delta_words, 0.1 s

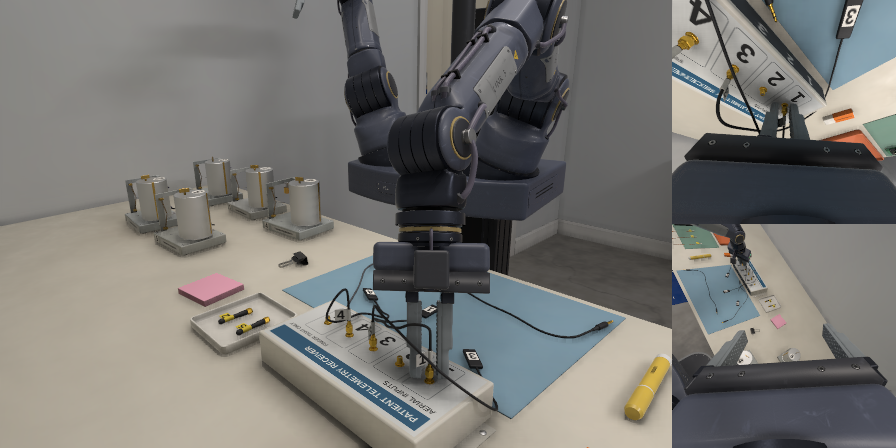R -127 -125 1021, -11 59 -80, -90 -40 -17, 110. L 81 288 413, -6 92 -38, 99 0 -14, 15. Camera 346, -1 32 95, 100 4 0

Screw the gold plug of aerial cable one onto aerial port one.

R right 0 tipaway 0 L left 1 ccw 27
